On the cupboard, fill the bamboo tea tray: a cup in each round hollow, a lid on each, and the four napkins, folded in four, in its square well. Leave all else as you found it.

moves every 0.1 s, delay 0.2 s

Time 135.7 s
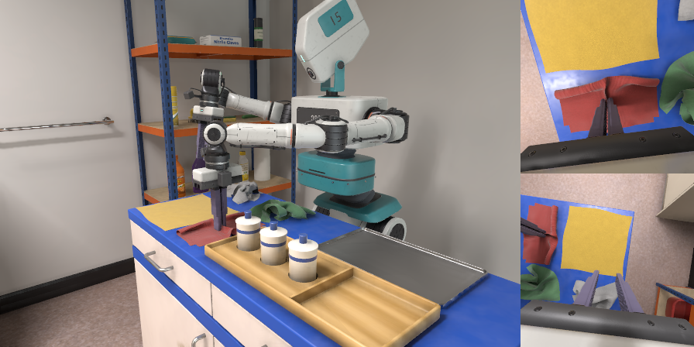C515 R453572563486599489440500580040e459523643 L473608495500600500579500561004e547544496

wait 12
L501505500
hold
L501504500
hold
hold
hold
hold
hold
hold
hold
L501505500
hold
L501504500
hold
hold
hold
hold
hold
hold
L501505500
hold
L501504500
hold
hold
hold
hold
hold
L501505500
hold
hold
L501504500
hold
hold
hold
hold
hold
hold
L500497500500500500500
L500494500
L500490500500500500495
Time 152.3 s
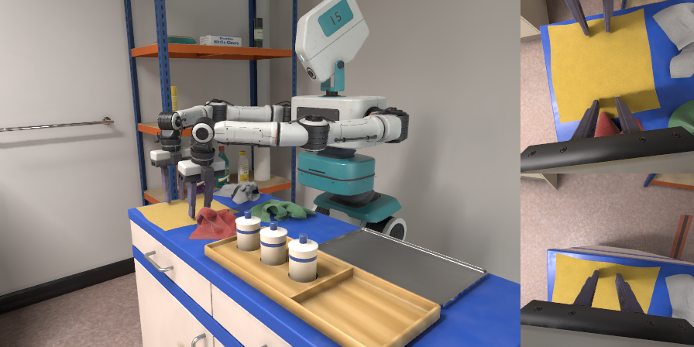C515 R429606556500600500581500558040e459538625 L455606519487597518582500558039e538544511

R500506500500500500497
hold
hold
R500505500500500500509
hold
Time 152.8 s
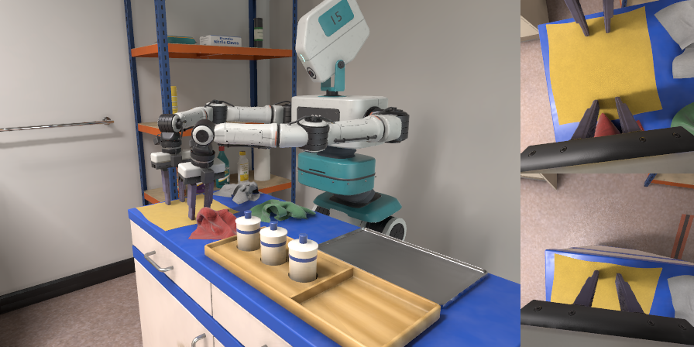C515 R429608556500600500581500558040e459539625 L454607519487598518582500558039e538545511

L500503500
hold
hold
hold
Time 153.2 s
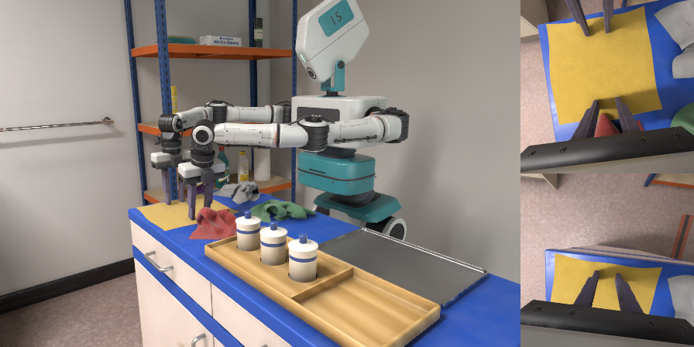C515 R429608556500600500581500558038e459539625 L454607519487598518582500558039e538545511

hold
R500505500500500500490 L500503500500500500490
R500504500500500500490 L500503500500500500490
R500504500500500500490 L500503500501500500490
hold
R500505500500500500490
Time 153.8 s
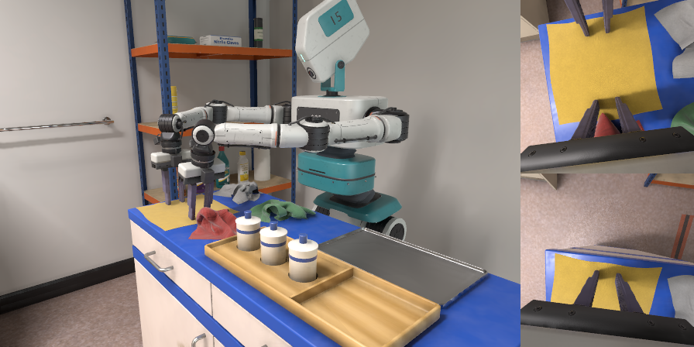C515 R429608556500600500581500558038e459539625 L454607519487597518582500558039e538545511

R499505500500500500496 L500503500500500499496
hold
L499504500
L499504500500500500500
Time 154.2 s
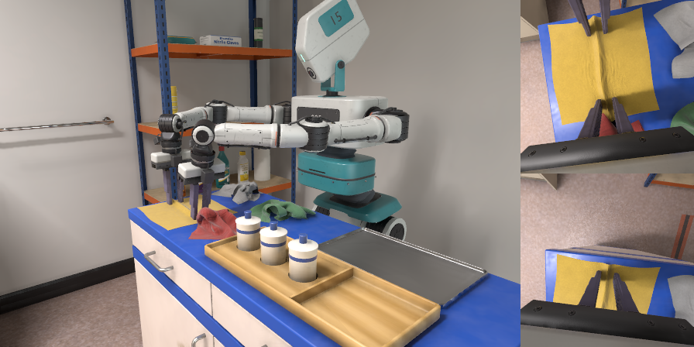C515 R429608556500600500581500558027e459539625 L455607519487597519582500558025e538545511

R500504501 L500503500
R500505501500500500490 L500503500500500500490
R500505500500500500490 L500504500500500500490
R499505500500500500497 L500504500500500500497
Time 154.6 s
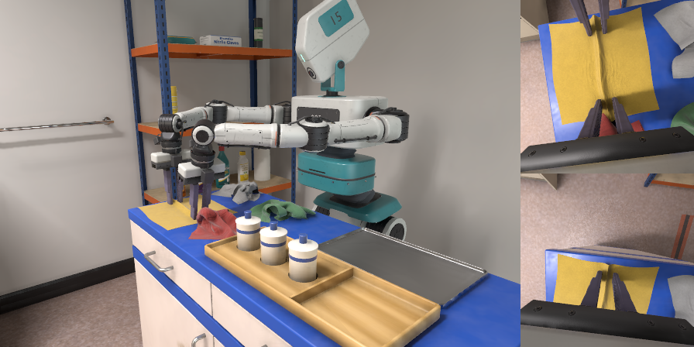C515 R429608556500600500581500558016e459538625 L454607519487597519582500558016e538545511

hold
hold
hold
R500504500500500500494 L499503500500500499494
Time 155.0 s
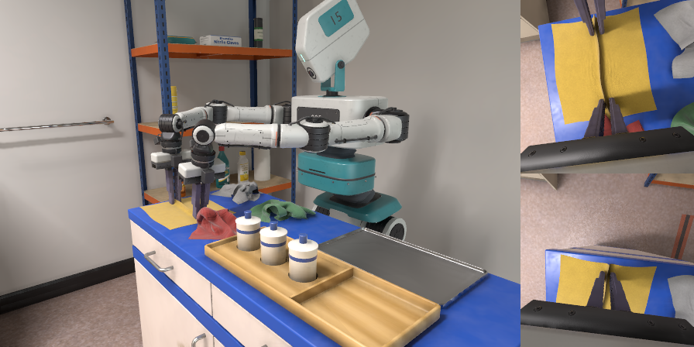C515 R429608556500600500581500558012e459539625 L455607519487597518582500558012e538545510

R500505500500500500494 L499503500500500499494
R500505501500500499495 L500504500500500500495
hold
R500504500 L500503500
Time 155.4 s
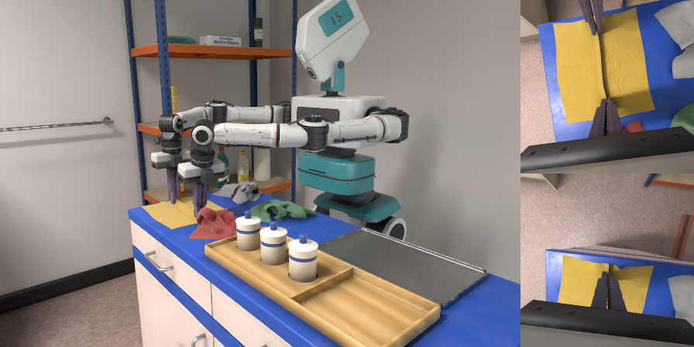C515 R429608556499600500581501558003e459538625 L454607519487598518582500558003e538545511

hold
R500505500
L500504500
hold
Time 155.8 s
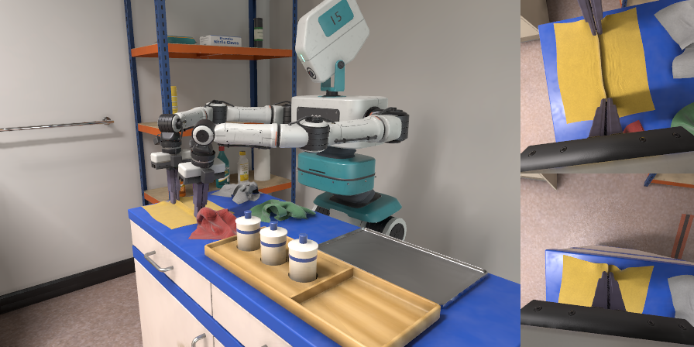C515 R429608556500600500581500558002e459539625 L454607519487597518582500558002e538545511

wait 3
R500498501500500500500 L500497500
R500491501500500501500 L500490500500500500500
R500485500 L500485500500500501500
R500484500499500501500 L500484500
R500485500 L499485500499500501500
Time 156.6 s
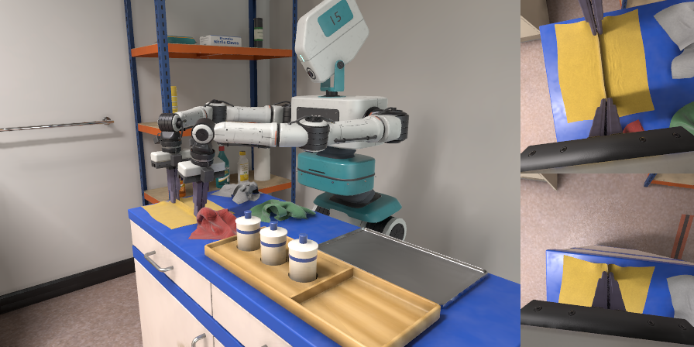C515 R429606556499600500581501558002e459538625 L454606519487597518582500558002e538544510

R500485501 L499485500
R500485500500500501500 L500485499
R500485499499500502500 L500485500500500501500
R499485500498500502500 L499486500498500502500
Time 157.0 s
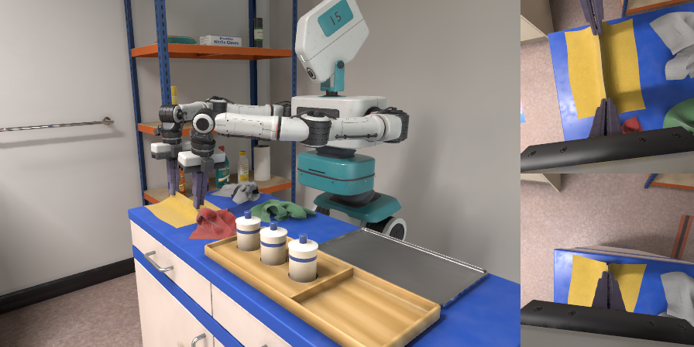C515 R429599556499600499581502558002e459535626 L454599519485597517582502558002e539541509

R499486500498500503500 L499485499497500503500
R498486499498500504500 L498486498498500504500
R497485498497500504500 L497486497498500504500
R496486497497500503500 L496486497497500504500
